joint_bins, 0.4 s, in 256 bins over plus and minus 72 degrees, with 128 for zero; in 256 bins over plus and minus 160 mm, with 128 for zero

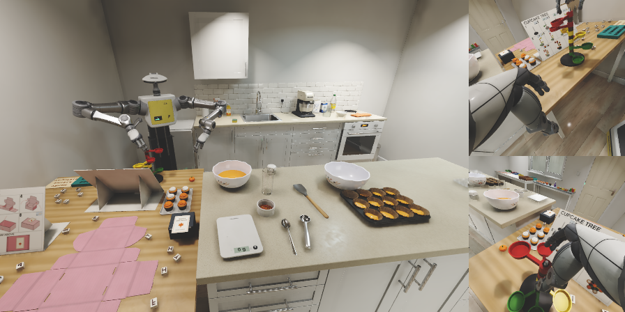R joints 69 87 -83 130 41 -43 104, 613 -275 272, 10 40 -91, 98 -21 2, 79, tips 11 3 134, 26 98 136, 7 99 135, -11 43 71. L joints 64 63 -76 114 88 -36 16, 586 130 153, -24 -20 -95, -64 77 0, 73, tips 11 -6 134, 26 -95 135, 7 -95 135, -11 -43 71. Torso joints 772. Base. Camera 2029 -486 779, -75 51 -41, 57 82 -1

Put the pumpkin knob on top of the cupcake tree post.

147 105 127 119 141 103 129 194 128 128 128 128 128 128 128 128 128 128 128 128 128 128 128 128 128 128 128 181 128 128 128 128 128 128 128 128 128 128 128 128 127 128 128 128
